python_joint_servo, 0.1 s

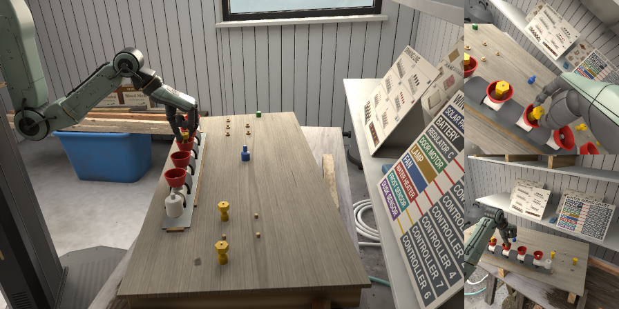R joints 16 -9 133 2 -86 -2, 471 -82 851, 0 0 -100, 98 -22 0, 2, tips 7 40 149, 34 68 150, 8 54 84, -14 50 74. Torso joints 620. Base. Camera 396 -1098 1264, 19 88 -44, 97 -24 -7
arm.servo_j([0.274, -0.164, 2.314, 0.034, -1.505, -0.040])
arm.gripper.move(0.002)
arm.move_thumb(0.007, 0.040, 0.149)
arm.move_index(0.034, 0.068, 0.150)
arm.move_middle(0.008, 0.054, 0.084)
arm.move_ring(-0.014, 0.050, 0.074)
torso.move(0.620)
base.move(0.000, 0.000, 0.000)

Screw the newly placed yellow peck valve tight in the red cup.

arm.servo_j([0.273, -0.165, 2.311, 0.033, -1.502, -0.039])
arm.gripper.move(0.000)
arm.move_thumb(0.017, 0.044, 0.147)
arm.move_index(0.027, 0.063, 0.147)
arm.move_ring(-0.014, 0.050, 0.073)
